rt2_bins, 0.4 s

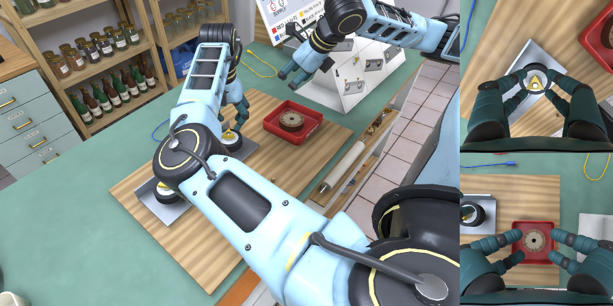R 469 -225 150, 47 1 -88, 3 -100 0, 34, tips 19 -25 109, 19 25 110, -19 25 109, -19 -25 109. L 534 -43 99, 3 -4 -100, -78 -63 0, 27, tips 19 22 131, 19 -22 131, -19 -22 131, -19 23 131. Base. Camera 122 336 562, 52 -46 -72, -73 -68 -8

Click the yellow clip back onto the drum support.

0 128 128 128 128 128 128 177 128 128 128 128 128 128 128 128 128 128 128 128 129 128 128 129 127 123 192 128 128 128 128 128 128 128 128 128 128 128 128 128 128 128
